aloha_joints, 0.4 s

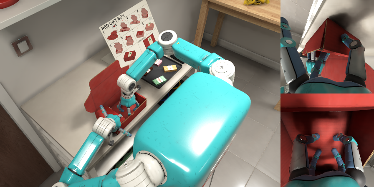R joints 85 31 -90 101 84 -73 -48, 389 -57 896, 0 0 -100, -72 70 0, 47, tips 0 -35 123, 28 0 124, 0 26 123, -33 0 124. L joints 39 43 -51 133 -134 69 166, 364 58 947, 32 -58 -75, 22 81 -54, 54, tips 0 54 126, 98 0 106, 0 -14 125, -102 0 103. Torso joints 483. Base. Camera -148 447 1901, 43 -48 -76, -76 -65 -2
[0.689, 0.750, -0.894, 2.315, -2.333, 1.200, 2.894, 0.43, 0.000, 0.054, 0.126, 0.098, 0.000, 0.106, 0.000, -0.014, 0.125, -0.102, 0.000, 0.103, 1.475, 0.538, -1.572, 1.771, 1.473, -1.267, -0.833, 0.38, 0.000, -0.035, 0.123, 0.028, 0.000, 0.124, 0.000, 0.026, 0.123, -0.033, 0.000, 0.124, 0.483, 0.000, 0.000, 0.000]

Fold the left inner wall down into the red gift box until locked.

[0.691, 0.748, -0.894, 2.310, -2.331, 1.198, 2.892, 0.28, 0.000, 0.034, 0.126, 0.098, 0.000, 0.106, 0.000, -0.012, 0.124, -0.102, 0.000, 0.103, 1.459, 0.533, -1.584, 1.764, 1.453, -1.247, -0.833, 0.37, 0.000, -0.034, 0.123, 0.026, 0.000, 0.124, 0.000, 0.027, 0.123, -0.036, 0.000, 0.125, 0.482, 0.000, 0.000, 0.000]
